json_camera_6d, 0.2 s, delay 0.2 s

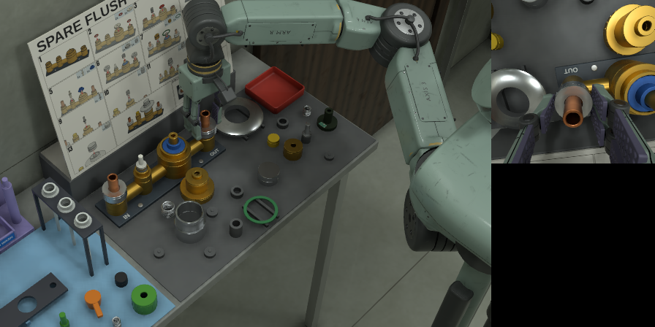R -80 -84 1602, -3 65 76, -80 44 -41, 44. Camera 1246, 4 -65 -76
{"arm": {"position": [-0.080, -0.084, 1.602], "rotation": [0.598, 0.623, -0.504, -0.800, 0.438, -0.410], "gripper": 0.044}}

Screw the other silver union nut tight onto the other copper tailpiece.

{"arm": {"position": [-0.079, -0.084, 1.602], "rotation": [-0.355, 0.703, -0.617, -0.934, -0.293, 0.203], "gripper": 0.034}}
